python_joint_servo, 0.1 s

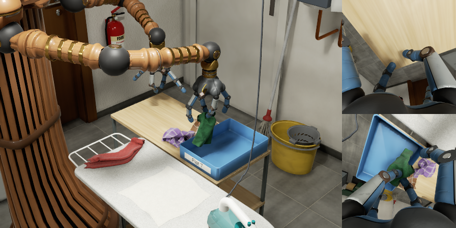R joints 6 87 -99 64 91 -81 -79, 781 78 1084, 0 -2 -100, -74 67 -1, 2, tips 0 -2 178, 80 0 179, -4 20 176, -80 0 179. L joints 92 77 -116 133 63 -81 127, 417 412 979, 0 0 -100, -15 -99 0, 34, tips 0 27 179, 146 0 157, 0 -27 179, -146 0 158. Torso joints 489. Base. Camera 1269 -1575 2124, -32 80 -52, 93 36 -2
right.servo_j([0.102, 1.521, -1.733, 1.123, 1.587, -1.417, -1.381])
right.gripper.move(0.002)
right.move_thumb(0.000, -0.002, 0.178)
right.move_index(0.080, 0.000, 0.179)
right.move_middle(-0.004, 0.020, 0.176)
right.move_ring(-0.080, 0.000, 0.179)
left.servo_j([1.601, 1.346, -2.018, 2.314, 1.091, -1.412, 2.221])
left.gripper.move(0.034)
left.move_thumb(0.000, 0.027, 0.179)
left.move_index(0.146, 0.000, 0.157)
left.move_middle(0.000, -0.027, 0.179)
left.move_ring(-0.146, 0.000, 0.158)
torso.move(0.489)
base.move(0.000, 0.000, 0.000)

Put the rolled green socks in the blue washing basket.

right.servo_j([0.048, 1.486, -1.725, 0.981, 1.592, -1.389, -1.591])
right.gripper.move(0.000)
right.move_thumb(0.000, 0.019, 0.162)
right.move_middle(0.000, -0.008, 0.158)
left.servo_j([1.601, 1.340, -2.027, 2.308, 1.082, -1.407, 2.219])
left.move_ring(-0.146, 0.000, 0.157)
torso.move(0.493)
